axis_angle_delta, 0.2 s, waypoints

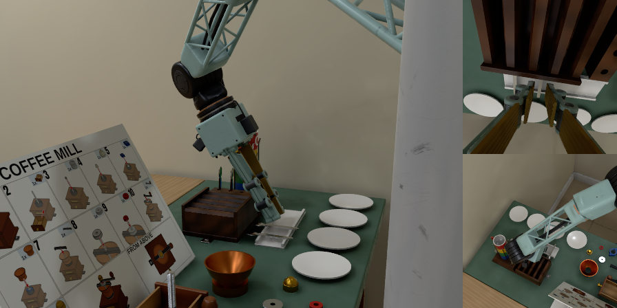R 867 292 55, -12 -49 -86, 97 -25 0, 23. Base. Camera -204 278 454, 96 9 -25, 9 -100 -1

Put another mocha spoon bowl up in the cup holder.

position: 0.0 0.0 -1.6; rotation: -0.23 -0.60 0.76 0.1
base: 0.0 0.0 0.0
